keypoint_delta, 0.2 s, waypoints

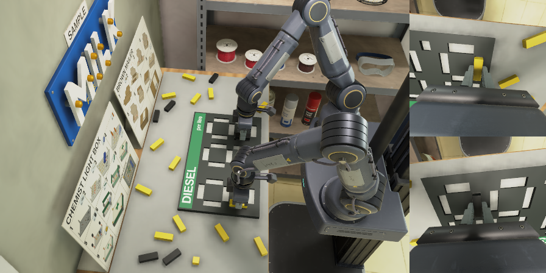R 150 1078 899, -1 100 0, -11 0 -99, 19. L 118 1078 612, 0 100 0, -12 0 -99, 19. Base. Camera 2008, 0 77 64, 100 -1 0

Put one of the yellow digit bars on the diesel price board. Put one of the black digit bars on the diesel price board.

R500501501500500491501500509 L500501500501500509498500491
